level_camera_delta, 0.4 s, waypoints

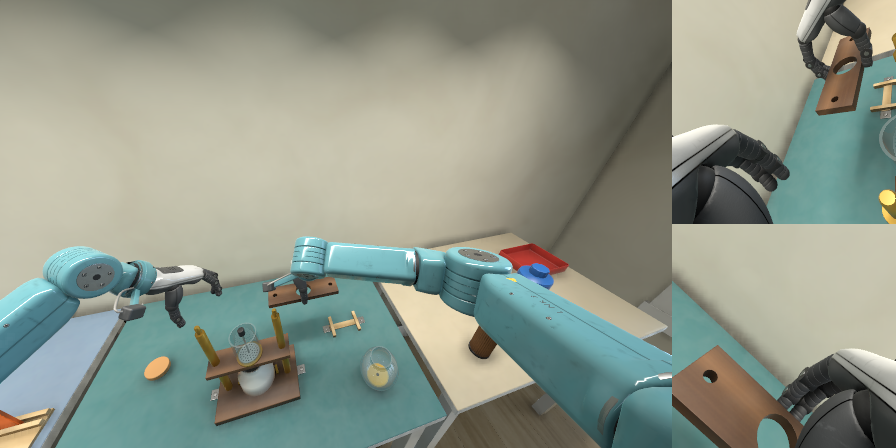R -90 473 421, 0 100 0, -27 0 96, 53, tips 16 13 124, 21 80 126, 4 80 125. L -315 433 339, 3 100 1, -43 2 -90, 77, tips 15 -1 125, 22 -93 126, 4 -92 125. Base. Camera 686, 0 53 85, 100 0 0

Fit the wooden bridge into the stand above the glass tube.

R412412431500500500485t501519497i499488498m500492498 L399602478500469502501t500500500i500500500m500500500
